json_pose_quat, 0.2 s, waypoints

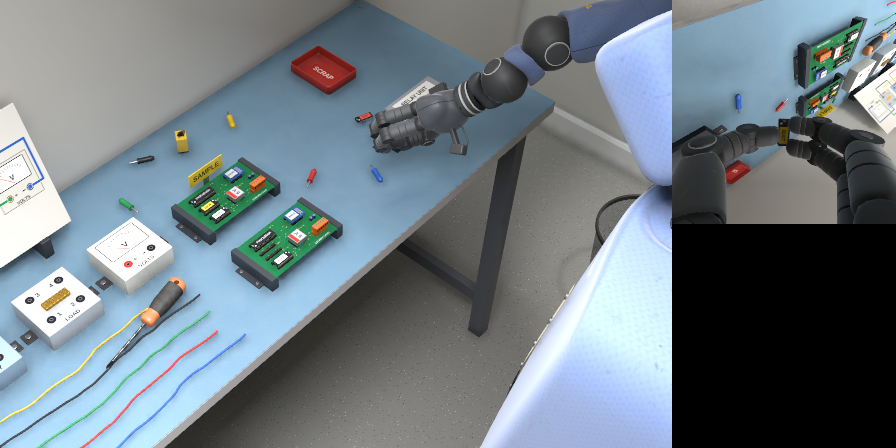R 691 -331 134, 64 38 -68, 17 78 60, 7, tips 0 -16 159, 15 14 160, -15 14 160. Base. Camera -119 744 1373, 44 -51 -74, -75 -66 1
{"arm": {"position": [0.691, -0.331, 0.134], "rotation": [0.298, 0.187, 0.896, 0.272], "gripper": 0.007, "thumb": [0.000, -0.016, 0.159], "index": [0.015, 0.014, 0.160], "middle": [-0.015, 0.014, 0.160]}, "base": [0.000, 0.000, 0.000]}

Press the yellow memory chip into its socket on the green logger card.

{"arm": {"position": [0.699, -0.275, 0.136], "rotation": [0.328, -0.002, 0.916, 0.232], "gripper": 0.000, "thumb": [0.000, -0.007, 0.154], "index": [0.015, 0.007, 0.156], "middle": [-0.015, 0.007, 0.157]}}
